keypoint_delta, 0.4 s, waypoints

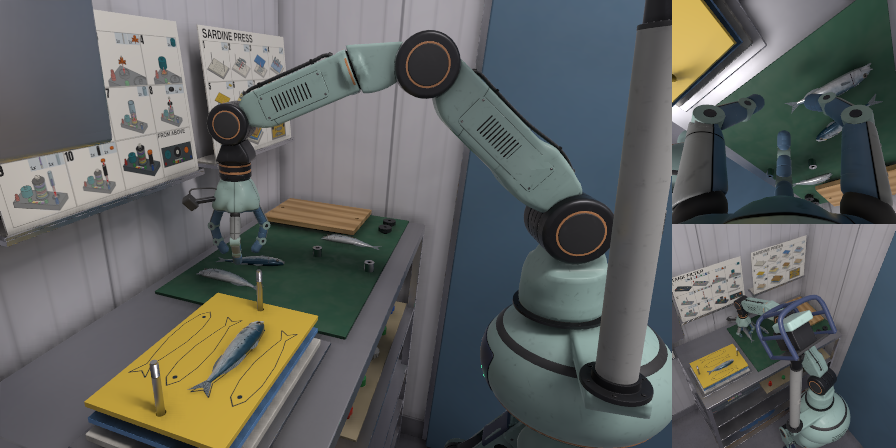R -181 361 778, 0 100 -1, -12 1 99, 53, tips 0 -34 147, 30 17 147, -30 17 147. Base. Camera 1381, 1 36 93, 100 -4 0

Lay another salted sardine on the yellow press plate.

R511544653486499504511499496t500500500i500500500m500500500
